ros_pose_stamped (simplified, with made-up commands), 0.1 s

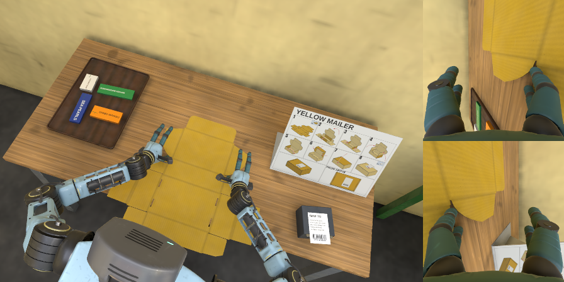R 595 -155 871, 84 15 -52, 54 -9 84, 112, tips 19 -68 130, 19 66 131, -19 66 131, -19 -66 131. L 595 160 870, 84 -14 -52, -53 -9 -84, 112, tips 19 68 130, 19 -66 131, -19 -66 131, -19 65 131. Base. Camera 3 -92 2085, 48 5 -88, 30 -95 10
right_pose: {position: {x: 0.5946, y: -0.1551, z: 0.8706}, orientation: {x: 0.618, y: 0.615, z: 0.402, w: 0.279}}
right_gripper: {position: 0.1117}
right_thumb: {thumb_x: 0.0186, thumb_y: -0.0681, thumb_z: 0.1304}
right_index: {index_x: 0.0186, index_y: 0.0659, index_z: 0.1311}
right_middle: {middle_x: -0.0186, middle_y: 0.0659, middle_z: 0.1311}
right_ring: {ring_x: -0.0186, ring_y: -0.0656, ring_z: 0.1309}
left_pose: {position: {x: 0.5946, y: 0.1604, z: 0.8702}, orientation: {x: -0.619, y: 0.615, z: -0.400, w: 0.281}}
left_gripper: {position: 0.1117}
left_thumb: {thumb_x: 0.0186, thumb_y: 0.0679, thumb_z: 0.1302}
left_index: {index_x: 0.0186, index_y: -0.0661, index_z: 0.1310}
left_middle: {middle_x: -0.0186, middle_y: -0.0661, middle_z: 0.1310}
left_ring: {ring_x: -0.0186, ring_y: 0.0654, ring_z: 0.1307}
base: {forward: 0.0000, left: 0.0000, turn_left: 0.000}

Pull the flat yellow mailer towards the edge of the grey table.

right_pose: {position: {x: 0.5957, y: -0.1553, z: 0.8666}, orientation: {x: 0.621, y: 0.615, z: 0.400, w: 0.276}}
right_thumb: {thumb_x: 0.0186, thumb_y: -0.0659, thumb_z: 0.1314}
right_index: {index_x: 0.0186, index_y: 0.0657, index_z: 0.1312}
right_middle: {middle_x: -0.0186, middle_y: 0.0657, middle_z: 0.1312}
right_ring: {ring_x: -0.0186, ring_y: -0.0816, ring_z: 0.1224}
left_pose: {position: {x: 0.5956, y: 0.1603, z: 0.8662}, orientation: {x: -0.621, y: 0.615, z: -0.398, w: 0.279}}
left_thumb: {thumb_x: 0.0186, thumb_y: 0.0665, thumb_z: 0.1314}
left_ring: {ring_x: -0.0186, ring_y: 0.0830, ring_z: 0.1217}
base: {forward: -0.0182, left: 0.0008, turn_left: -0.002}
